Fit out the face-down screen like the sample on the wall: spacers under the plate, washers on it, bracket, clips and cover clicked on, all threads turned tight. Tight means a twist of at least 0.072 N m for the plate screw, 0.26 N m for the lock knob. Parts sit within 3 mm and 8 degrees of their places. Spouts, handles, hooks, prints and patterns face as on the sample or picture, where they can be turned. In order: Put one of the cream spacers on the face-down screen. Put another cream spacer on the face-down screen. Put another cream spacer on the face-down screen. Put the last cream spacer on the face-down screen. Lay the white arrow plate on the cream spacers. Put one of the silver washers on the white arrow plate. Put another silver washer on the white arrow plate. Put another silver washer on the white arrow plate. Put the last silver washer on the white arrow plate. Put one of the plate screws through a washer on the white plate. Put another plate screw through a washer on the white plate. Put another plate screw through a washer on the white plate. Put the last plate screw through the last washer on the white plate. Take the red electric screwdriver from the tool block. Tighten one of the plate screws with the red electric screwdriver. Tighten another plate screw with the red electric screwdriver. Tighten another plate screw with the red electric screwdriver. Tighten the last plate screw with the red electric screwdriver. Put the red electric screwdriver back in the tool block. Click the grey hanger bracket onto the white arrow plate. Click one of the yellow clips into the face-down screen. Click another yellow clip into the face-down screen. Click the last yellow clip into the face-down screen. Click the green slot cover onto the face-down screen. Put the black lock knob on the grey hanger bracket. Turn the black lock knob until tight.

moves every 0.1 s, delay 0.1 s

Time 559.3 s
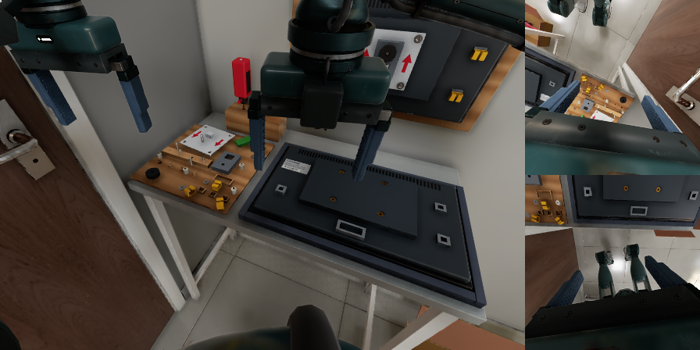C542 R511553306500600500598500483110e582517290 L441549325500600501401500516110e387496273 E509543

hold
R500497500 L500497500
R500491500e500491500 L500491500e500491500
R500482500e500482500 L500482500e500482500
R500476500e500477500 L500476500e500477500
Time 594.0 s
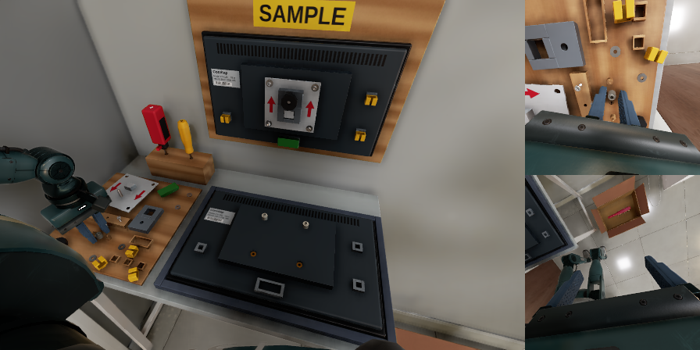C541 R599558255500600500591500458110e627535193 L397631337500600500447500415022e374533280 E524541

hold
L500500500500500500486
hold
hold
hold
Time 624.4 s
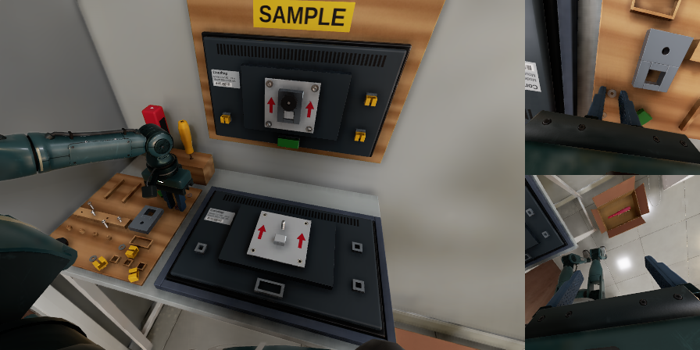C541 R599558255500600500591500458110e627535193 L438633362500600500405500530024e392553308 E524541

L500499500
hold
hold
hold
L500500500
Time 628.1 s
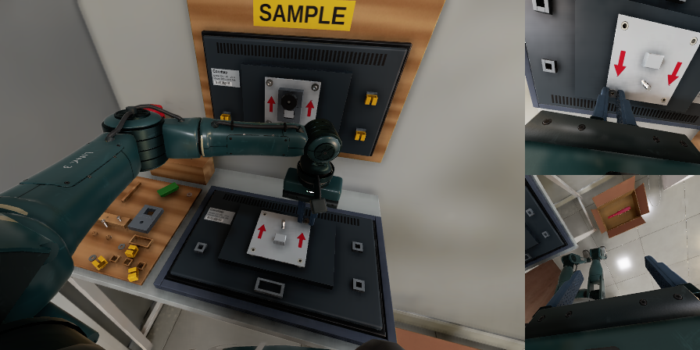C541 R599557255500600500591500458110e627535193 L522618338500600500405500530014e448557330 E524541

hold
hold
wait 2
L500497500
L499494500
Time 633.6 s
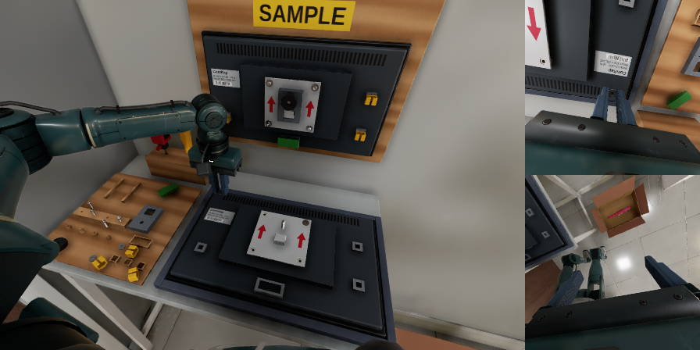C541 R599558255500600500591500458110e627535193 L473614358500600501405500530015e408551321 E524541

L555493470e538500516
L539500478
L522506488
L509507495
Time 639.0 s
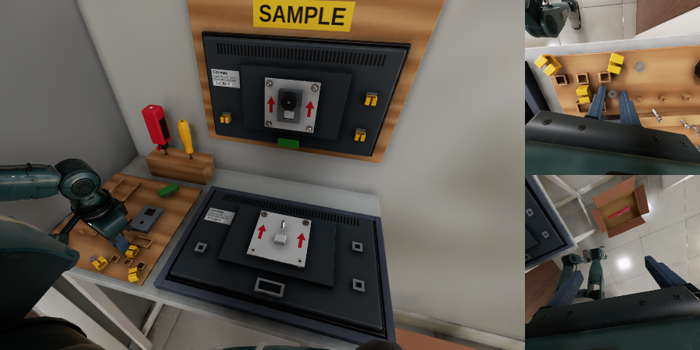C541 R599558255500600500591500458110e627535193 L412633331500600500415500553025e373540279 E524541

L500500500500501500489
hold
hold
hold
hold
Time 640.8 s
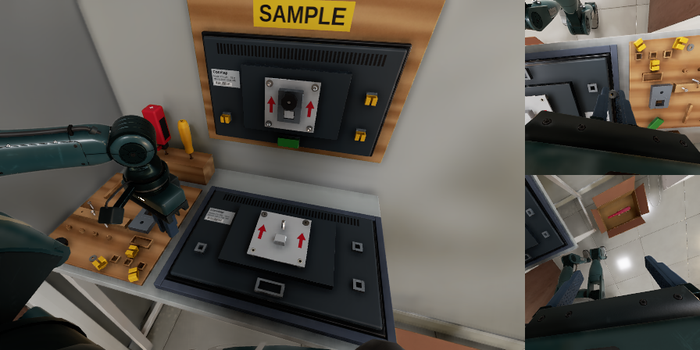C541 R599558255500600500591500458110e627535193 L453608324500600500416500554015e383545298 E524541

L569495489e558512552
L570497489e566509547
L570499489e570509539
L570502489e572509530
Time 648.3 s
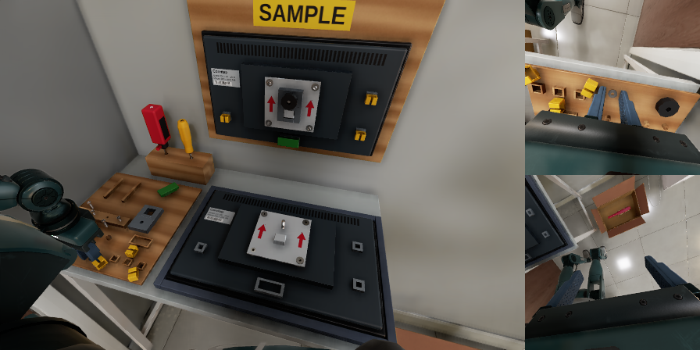C541 R599557255500600500591500458110e627535193 L399632323500600500405500530017e370536267 E524541

hold
hold
hold
L500485500
L501472500
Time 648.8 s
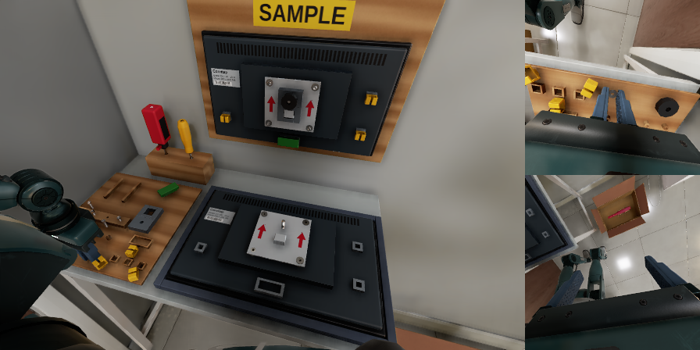C541 R599557255500600500591500458110e627535193 L399630323500600500405500530015e370535266 E524541

L503472500
L508478499
L523476499
L539473499
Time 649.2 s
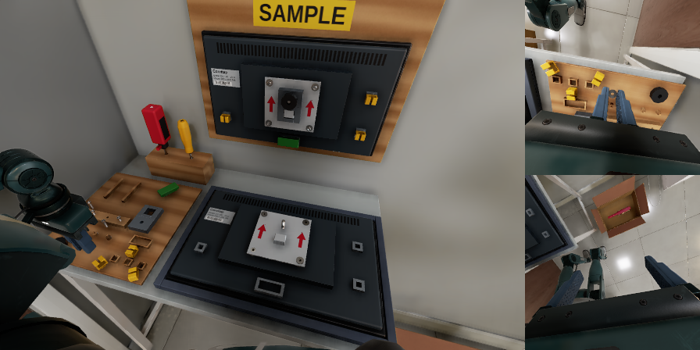C541 R599557255500600500591500458110e627535193 L402620323500600500405499530015e370534263 E524541

L553474498e502510519
L559479498
L562483498
L563487498
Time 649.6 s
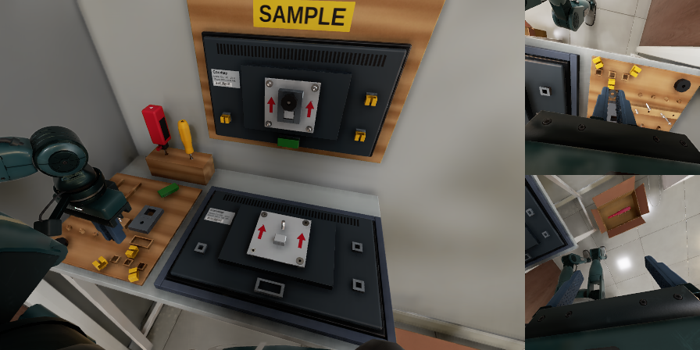C541 R599558255500600500591500458110e627535193 L424610322500600500405499530015e371537270 E524541

L564490498
L563492498
L564494498
L564496499e544514558
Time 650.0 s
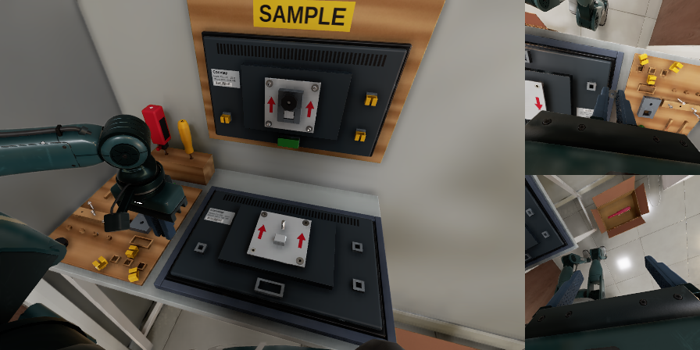C541 R599558255500600500591500458110e627535193 L452606321500600500405499530015e380544293 E524541

L565499499e552513555
L564502498e557511549
L560508497
L552512498
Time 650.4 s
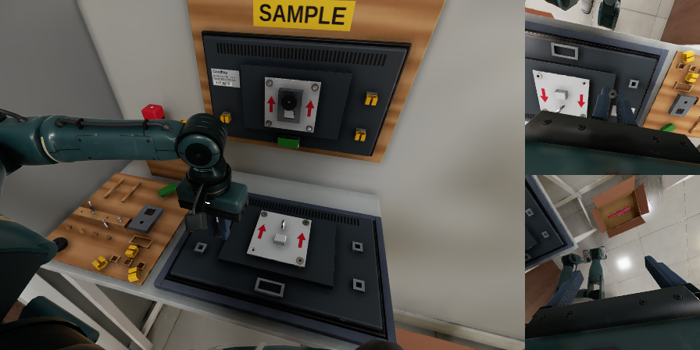C541 R599557255500600500591500458110e627535193 L482606321499600500405499530015e407550320 E524541

L536516499
L518515499
L506510499
hold
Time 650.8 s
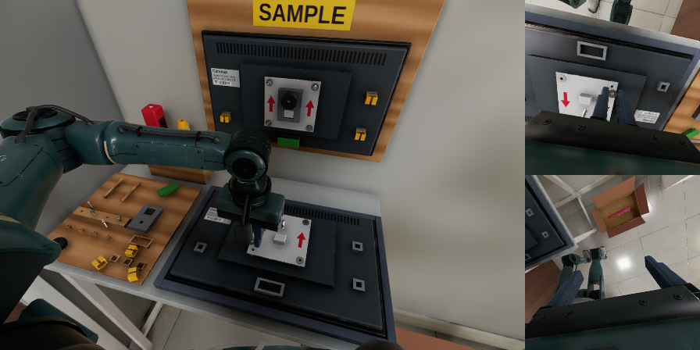C541 R599557255500600500591500458110e627535194 L492612320500600500405499530015e417554325 E524541

hold
hold
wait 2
L500505500
L500510501
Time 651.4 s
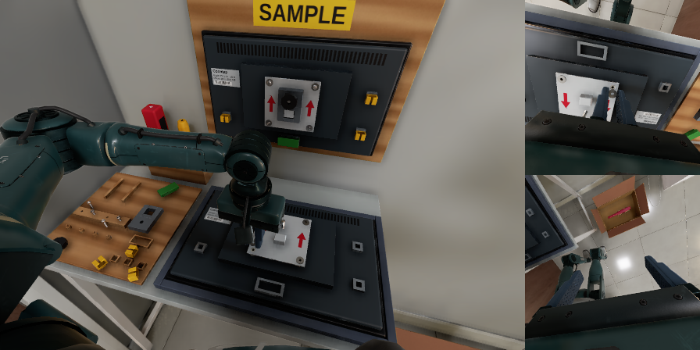C541 R599557255500600500591500458110e627535194 L492612320500600500405500530015e417554325 E524541

L500513501
L500513500
L500510500
L500506500500500500507
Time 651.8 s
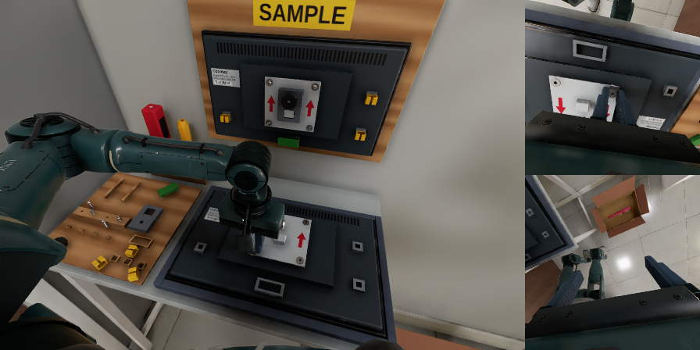C541 R599557255500600500591500458110e627535193 L492617320500600500405500530015e417556324 E524541

L500503500
hold
hold
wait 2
L500496500
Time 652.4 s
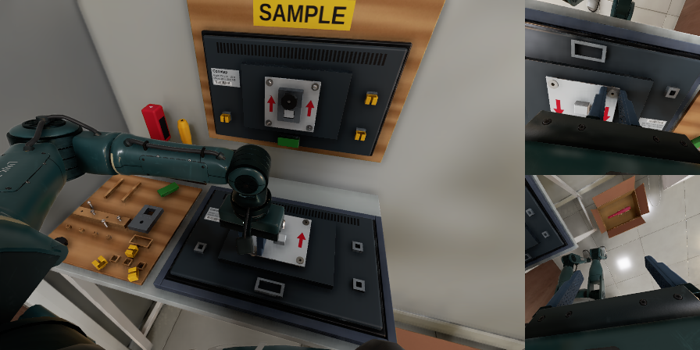C541 R599557255500600500591500458110e627535193 L492619320500600500405500530022e417557324 E524541

L499493500
L496487501
L490482503500500500495
L472479509
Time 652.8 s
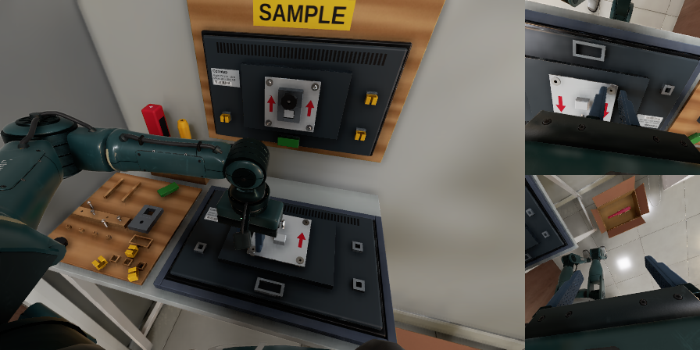C541 R599557255500600500591500458110e627535193 L491614321500600500405500530022e416556324 E524541

L453479515
L439484519e446481466
L434491521e447482459
L433497521
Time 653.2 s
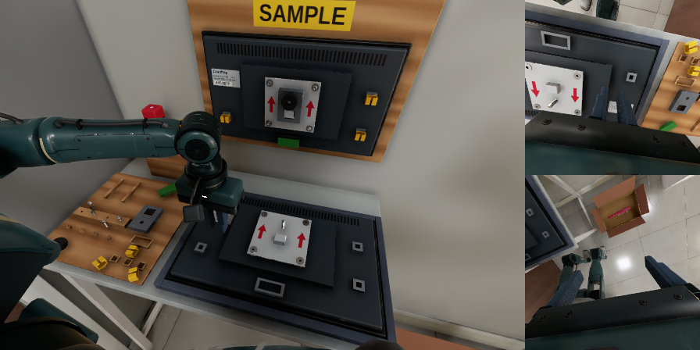C541 R599558255500600500591500458110e627535193 L467607328500600500405500530017e394548310 E524541

L432500521
L433503522
L433506522
L433510521
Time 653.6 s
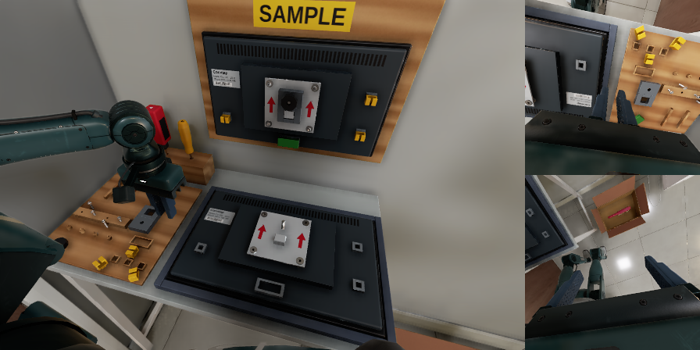C541 R599558255500600500591500458110e627535193 L438608338500600500405500530017e379543292 E524541

L433514521
L437519520500500500500
L444523518
L462523513
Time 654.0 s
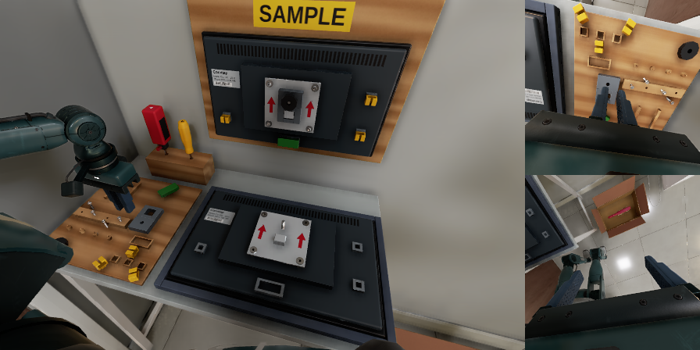C541 R599558255500600500591500458110e627535193 L414614345501600500405501530017e375541284 E524541

L480520507
L493512503
hold
hold
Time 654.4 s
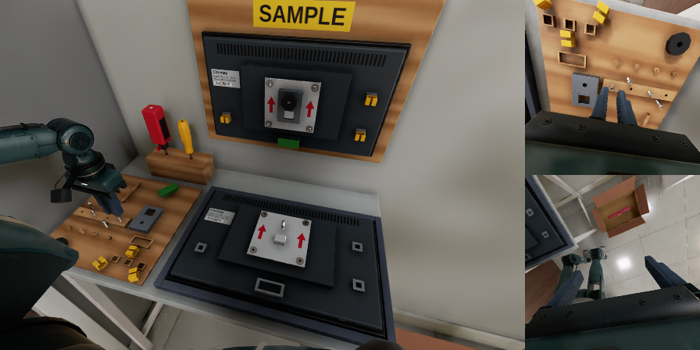C541 R599558255500600500591500458110e627535193 L405621348500600500405500530017e375541284 E524541

hold
hold
L501506500
L501512500
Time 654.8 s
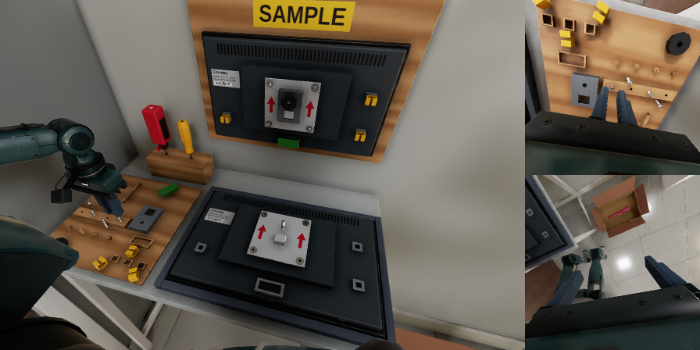C541 R599558255500600500591500458110e627535193 L405621348500600500405500530017e375541284 E524541

L500515500
L500513500
L500508500
hold
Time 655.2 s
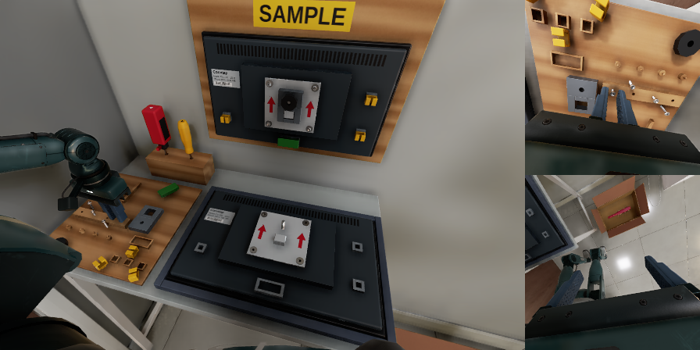C541 R599558255500600500591500458110e627535193 L405627348500600500405500530017e376542286 E524541

hold
L500500500500500500491
hold
hold
hold
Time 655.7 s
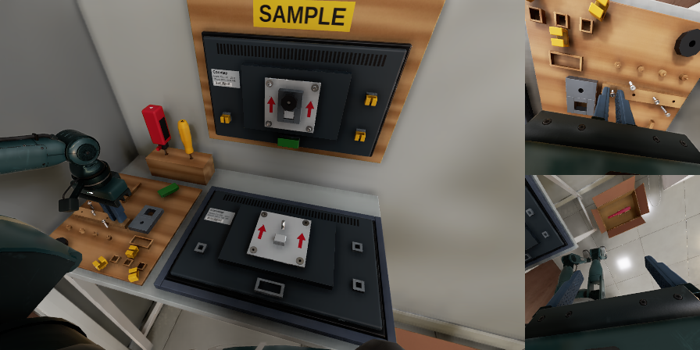C541 R599558255500600500591500458110e627535193 L405627348500600500405500530009e376542286 E524541

hold
L500500500500500500497
hold
hold
L500491500
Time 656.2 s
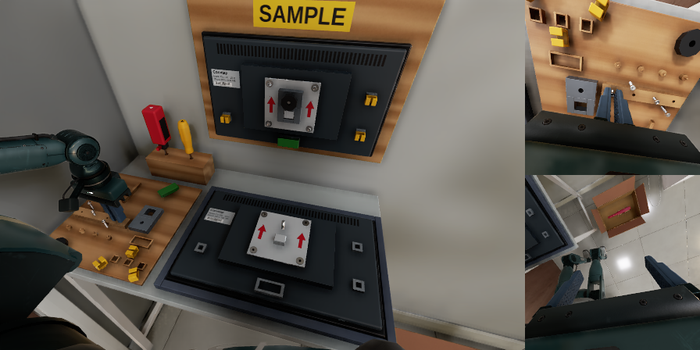C541 R599558255500600500591500458110e627535193 L405627348500600500405500530008e376542286 E524541

L501483500
L504480500
L511479499
L528476498
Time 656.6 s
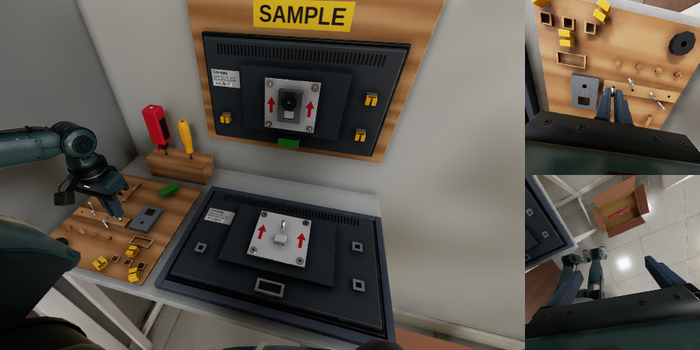C541 R599558255500600500591500458110e627535193 L406622348500600500405500530008e375541284 E524541

L547474496
L559476495
L564480495
L566484494e520509536
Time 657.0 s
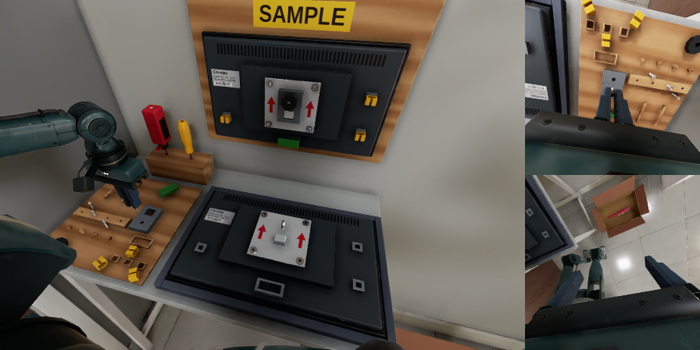C541 R599558255500600500591500458110e627535193 L424611346500600500405500530008e377542289 E524541

L567487494e526507539
L567489495e532506541
L568491494
L568492494
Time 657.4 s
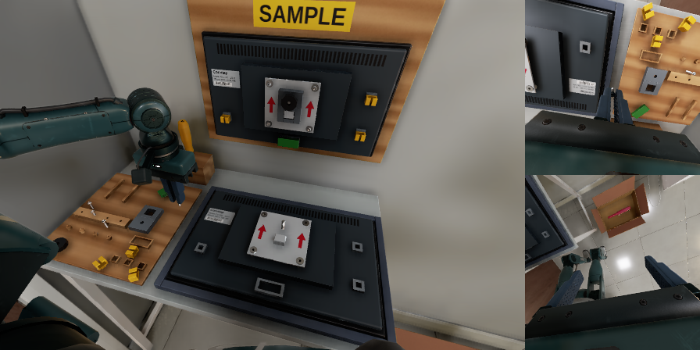C541 R599558255500600500591500458110e627535193 L452605344500600500405500530008e388546305 E524541

L568494495
L569496495
L569497494e559504531
L569499494e563501526
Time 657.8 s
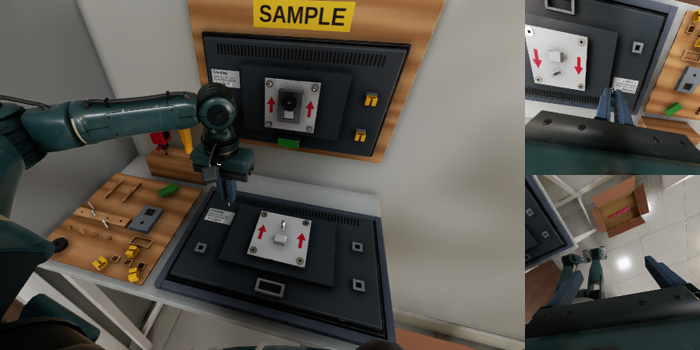C541 R599558255500600500591500458110e627535193 L482603342500600500405500530008e409549321 E524541

L569502494e564502520
L565508494e562505513
L558512495
L541515496
